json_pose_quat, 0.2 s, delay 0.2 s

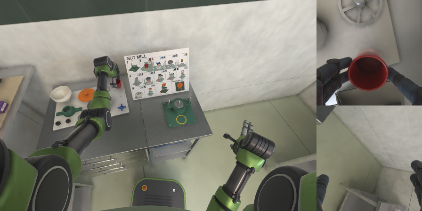R 388 -390 141, 69 -38 -62, 55 -30 78, 126, tips 0 -75 146, 12 74 147, -12 74 147. L 756 342 81, 0 0 -100, 100 -6 0, 49, tips 0 32 145, 12 -34 147, -12 -32 146. Base. Camera 105 6 813, 54 4 -84, 7 -100 0
{"right": {"position": [0.388, -0.390, 0.141], "rotation": [0.374, 0.775, 0.459, 0.220], "gripper": 0.126, "thumb": [0.000, -0.075, 0.146], "index": [0.012, 0.074, 0.147], "middle": [-0.012, 0.074, 0.147]}, "left": {"position": [0.756, 0.342, 0.081], "rotation": [0.001, 0.727, 0.687, 0.000], "gripper": 0.049, "thumb": [0.000, 0.032, 0.145], "index": [0.012, -0.034, 0.147], "middle": [-0.012, -0.032, 0.146]}, "base": [0.000, 0.000, 0.000]}

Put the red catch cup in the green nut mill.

{"right": {"position": [0.387, -0.391, 0.142], "rotation": [0.374, 0.775, 0.459, 0.221]}, "left": {"position": [0.663, 0.298, 0.100], "rotation": [0.001, 0.740, 0.673, 0.000], "gripper": 0.034, "thumb": [0.000, 0.022, 0.143], "index": [0.012, -0.024, 0.145], "middle": [-0.012, -0.023, 0.145]}}
